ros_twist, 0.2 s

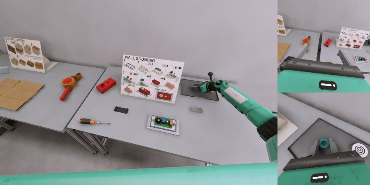R 762 -488 22, 66 40 -64, 51 -86 0, 36. L 442 456 474, 83 -25 -50, -30 -95 -2, 110. Base. Head -2 49. Camera 133 -3 685, 66 -3 -75, -4 -100 0

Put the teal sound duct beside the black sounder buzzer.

right_twist: {linear: {x: 0.001, y: 0.000, z: 0.002}, angular: {x: 0.00, y: 0.00, z: 0.00}}
right_gripper: {position: 0.025}
left_twist: {linear: {x: 0.000, y: 0.000, z: 0.000}, angular: {x: 0.00, y: 0.00, z: 0.00}}
left_gripper: {position: 0.110}
cmd_vel: {linear: {x: 0.000, y: 0.000}, angular: {z: 0.00}}
head: {pan: 0.00, tilt: 0.00}
